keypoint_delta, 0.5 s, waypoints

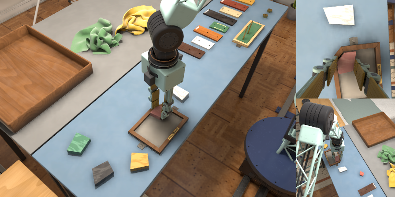R 46 755 581, 0 100 0, 61 0 -79, 46. Camera 799, 0 77 64, 100 0 0

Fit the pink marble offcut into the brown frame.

R499500503491500511509500490
